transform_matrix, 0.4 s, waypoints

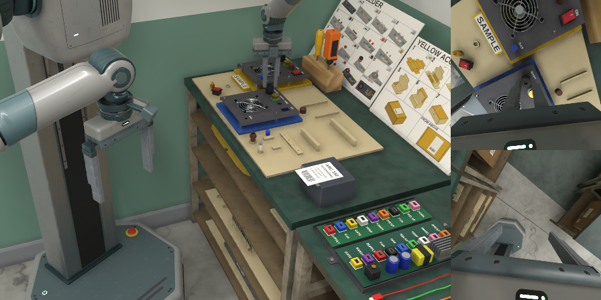R 467 -231 300, 0 0 -100, 0 -100 0, 128. L 210 661 88, 0 0 -100, 72 70 0, 27. Base. Camera 1230 -819 1027, -52 64 -57, 77 64 1
right matrix: 1.000 0.000 -0.002 0.467 0.000 -1.000 0.000 -0.231 -0.002 0.000 -1.000 0.300; gripper: 0.128
left matrix: -0.696 0.718 0.000 0.210 0.718 0.696 0.004 0.661 0.002 0.003 -1.000 0.088; gripper: 0.027
base: 0.000 0.000 0.000

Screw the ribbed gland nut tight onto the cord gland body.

right matrix: 1.000 0.000 -0.001 0.467 0.000 -1.000 0.001 -0.231 -0.001 -0.001 -1.000 0.300
left matrix: -0.155 0.988 0.001 0.210 0.988 0.155 0.001 0.661 0.001 0.002 -1.000 0.088; gripper: 0.024
base: 0.000 0.000 -0.001
